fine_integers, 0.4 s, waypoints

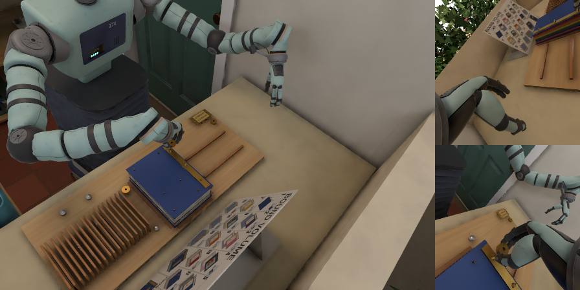R 523 -119 121, 0 1 -100, -3 100 1, 18, tips 13 25 104, 20 56 105, 6 55 105. L 667 227 168, 0 0 -100, -73 68 0, 60, tips 13 -3 104, 18 -76 105, 4 -76 105. Base. Camera 913 -549 858, -29 55 -78, 81 58 10
52313,-11879,12110,-400,31396,133,1820,1308,2453,10432,2008,5593,10542,553,5473,10505,66724,22741,16805,-12498,28816,-33,5999,1302,-317,10416,1778,-7564,10526,355,-7586,10540,0,0,0

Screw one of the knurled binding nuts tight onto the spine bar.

52551,-12606,11541,-627,31406,-10,338,1309,3363,10170,1958,5166,10428,537,4990,10320,66742,22763,16783,-12499,28816,-21,5958,1317,-382,10422,1773,-7594,10519,355,-7596,10542,4,0,-1
